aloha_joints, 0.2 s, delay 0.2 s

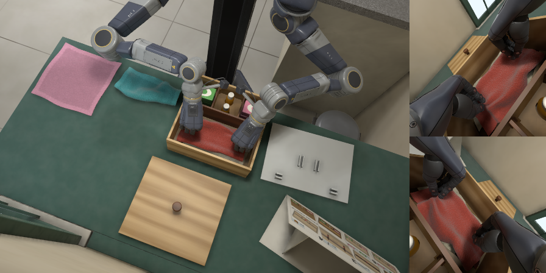R joints 18 73 -86 102 43 -81 65, 461 32 54, -4 0 -100, 94 33 -4, 0, tips 13 45 124, 19 52 126, 4 47 125, -13 47 122, -28 49 110. L joints 65 66 -86 115 54 -71 27, 462 189 53, -3 0 -100, -94 35 3, 0, tips 14 -36 125, 24 -48 125, 2 -48 126, -13 -46 122, -27 -49 110. Torso joints 502. Base. Camera 896 139 1130, -36 -6 -93, -32 94 7
[1.131, 1.153, -1.506, 2.002, 0.938, -1.236, 0.475, 0.00, 0.014, -0.036, 0.125, 0.024, -0.048, 0.125, 0.002, -0.048, 0.126, -0.013, -0.046, 0.122, -0.027, -0.049, 0.110, 0.315, 1.275, -1.509, 1.789, 0.749, -1.406, 1.127, 0.00, 0.013, 0.045, 0.124, 0.019, 0.052, 0.126, 0.004, 0.047, 0.125, -0.013, 0.047, 0.122, -0.028, 0.049, 0.110, 0.502, 0.000, 0.000, 0.000]

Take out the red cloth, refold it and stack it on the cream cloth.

[1.107, 1.190, -1.450, 2.006, 0.986, -1.276, 0.483, 0.00, 0.017, -0.062, 0.116, 0.020, -0.036, 0.120, 0.004, -0.041, 0.122, -0.013, -0.046, 0.122, -0.027, -0.049, 0.110, 0.308, 1.313, -1.481, 1.798, 0.781, -1.429, 1.128, 0.00, 0.017, 0.064, 0.115, 0.019, 0.038, 0.121, 0.005, 0.041, 0.122, -0.013, 0.047, 0.122, -0.028, 0.050, 0.110, 0.502, 0.000, 0.000, 0.000]
